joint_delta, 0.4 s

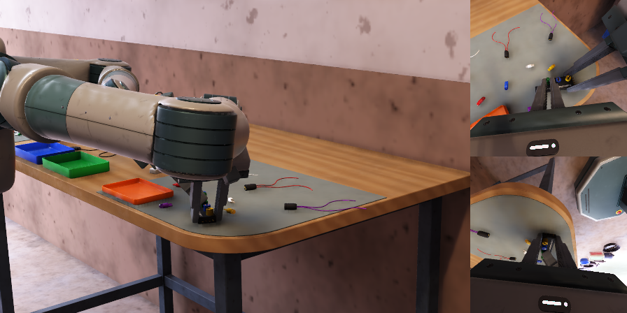R joints -26 89 16 139 90 -53 -14, 409 -316 861, 26 47 -85, -87 49 1, 35. L joints 83 -13 -93 114 -135 96 94, 436 -262 879, 53 -32 -79, -51 -86 0, 9. Torso joints 614. Camera -520 -1438 1333, 65 72 -24, 74 -67 -3

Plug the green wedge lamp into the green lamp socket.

R501497502501501497499466 L502500507494516499491491
